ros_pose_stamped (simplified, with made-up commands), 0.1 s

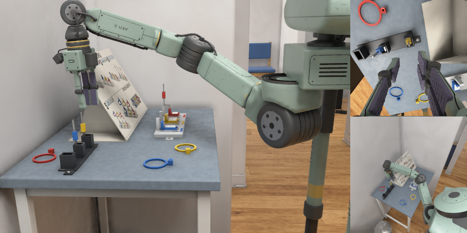R 763 -160 151, -6 -1 -100, -26 -97 3, 33. Base. Camera 420 823 369, 8 -96 -26, -100 -8 -2
pose: {position: {x: 0.7628, y: -0.1604, z: 0.1505}, orientation: {x: 0.991, y: -0.130, z: -0.030, w: 0.010}}
gripper: {position: 0.0330}
base: {forward: 0.0000, left: 0.0000, turn_left: 0.000}

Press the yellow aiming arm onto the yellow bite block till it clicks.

pose: {position: {x: 0.8032, y: -0.1637, z: 0.1305}, orientation: {x: 0.999, y: -0.026, z: -0.022, w: 0.013}}
